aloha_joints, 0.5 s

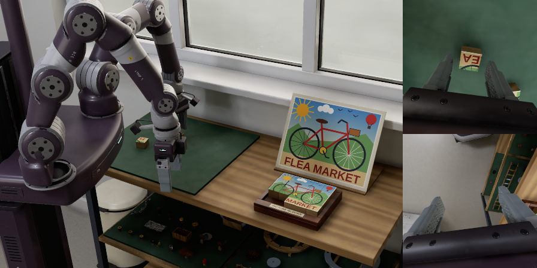R joints -22 19 3 129 0 28 22, 342 -74 251, 0 0 -100, 0 100 0, 94. L joints 70 45 30 91 0 15 80, 189 540 57, -1 -1 -100, -50 -86 1, 56. Torso joints 749. Base. Camera 738 -1333 1085, -21 85 -48, 98 21 -6
[1.218, 0.782, 0.515, 1.593, -0.008, 0.260, 1.403, 0.60, -0.383, 0.331, 0.059, 2.256, 0.000, 0.497, 0.383, 1.00, 0.749, 0.000, 0.000, 0.000]

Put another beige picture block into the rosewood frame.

[1.219, 0.838, 0.524, 1.554, 0.011, 0.232, 1.385, 0.30, -0.383, 0.331, 0.059, 2.255, 0.000, 0.497, 0.383, 1.00, 0.749, 0.000, 0.000, 0.000]
